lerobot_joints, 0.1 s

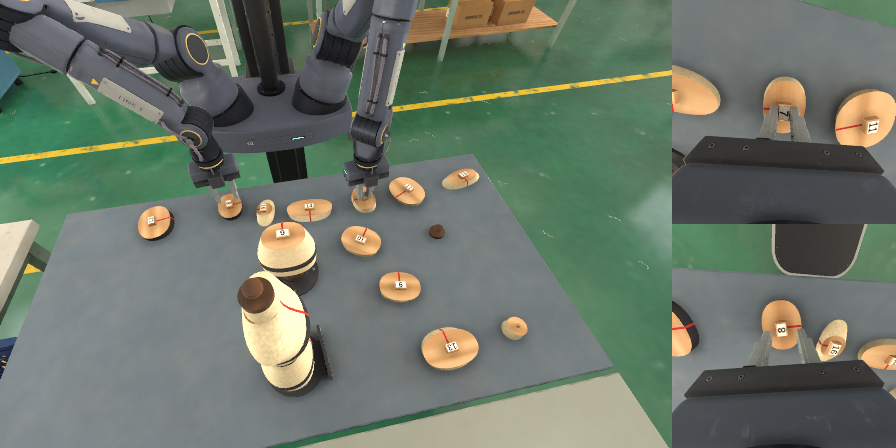R joints 22 46 32 133 -83 43 73, 315 -157 56, 0 0 -100, -16 99 0, 36. L joints -3 43 -13 125 -47 15 48, 357 221 30, 0 0 -100, -14 99 0, 17. Torso joints 588. Base. Camera 913 55 691, -58 9 -81, 17 99 -2
{"right_j1.pos": 22.3, "right_j2.pos": 45.9, "right_j3.pos": 32.5, "right_j4.pos": 133.3, "right_j5.pos": -83.4, "right_j6.pos": 43.0, "right_j7.pos": 73.5, "right_grip.pos": 33, "left_j1.pos": -3.2, "left_j2.pos": 43.1, "left_j3.pos": -12.8, "left_j4.pos": 124.7, "left_j5.pos": -47.4, "left_j6.pos": 15.5, "left_j7.pos": 48.0, "left_grip.pos": 15, "t1.pos": 587.7, "forward.pos": 0.0, "left.pos": 0.0, "turn_left.pos": 0.0}

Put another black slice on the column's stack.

{"right_j1.pos": 22.3, "right_j2.pos": 45.9, "right_j3.pos": 32.5, "right_j4.pos": 133.3, "right_j5.pos": -83.5, "right_j6.pos": 43.0, "right_j7.pos": 73.5, "right_grip.pos": 33, "left_j1.pos": -2.6, "left_j2.pos": 40.5, "left_j3.pos": -11.0, "left_j4.pos": 125.2, "left_j5.pos": -46.3, "left_j6.pos": 18.0, "left_j7.pos": 46.6, "left_grip.pos": 0, "t1.pos": 587.8, "forward.pos": 0.0, "left.pos": 0.0, "turn_left.pos": 0.0}
